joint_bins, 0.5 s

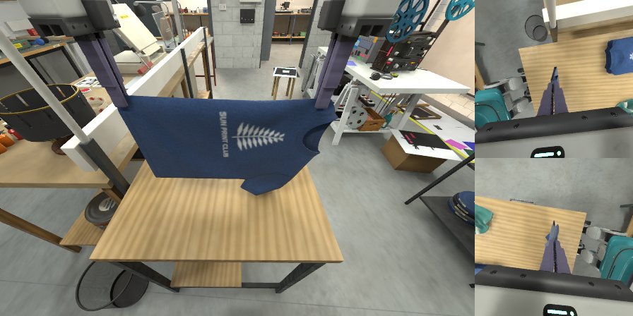R joints 134 26 -116 73 -51 99 -49, 487 -180 1152, -4 0 -100, -100 1 4, 4. L joints 135 34 -119 74 -54 101 -57, 491 252 1152, -3 0 -100, 100 -1 -3, 4. Torso joints 343. Base. Head 0 45. Camera 151 0 1315, 71 0 -71, 0 -100 0

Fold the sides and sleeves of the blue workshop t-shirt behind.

129 145 127 169 129 115 147 2 129 147 126 169 127 119 147 6 128 128 128 128 128 128
